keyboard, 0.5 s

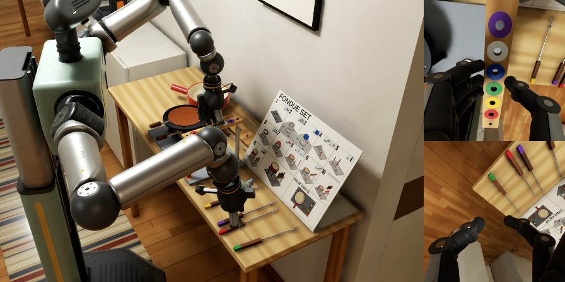R 69 931 943, 21 94 27, 15 -30 94, 26, tips 0 -23 145, 23 102 129, 0 21 147, -23 103 129. L -3 931 1377, 0 100 -1, 49 -1 -87, 28, tips 0 23 145, 23 -22 147, 0 -22 146, -23 -22 147. Base. Camera 1135, 0 59 81, 100 1 0

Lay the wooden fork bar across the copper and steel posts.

R> x1 L> d1 f12 i1 j1 x15
